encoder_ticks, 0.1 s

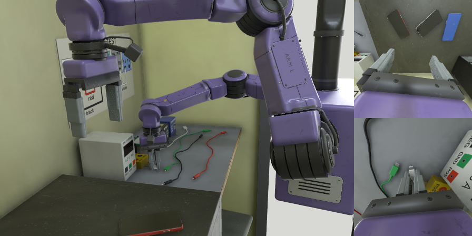R joints 97 11 69 61 80 91 -110, 599 -50 13, -2 2 -100, 77 63 0, 13. L joints 165 -15 -42 91 54 -106 -8, 424 406 339, 0 0 -100, 0 100 0, 94. Torso joints 736. Base. Camera 22 838 512, 45 -85 -29, -89 -46 -5
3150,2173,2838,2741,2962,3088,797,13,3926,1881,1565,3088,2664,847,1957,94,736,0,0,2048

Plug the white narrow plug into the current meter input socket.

3175,2187,2842,2759,2964,3109,825,0,3927,1880,1565,3089,2664,847,1957,94,736,0,0,2048
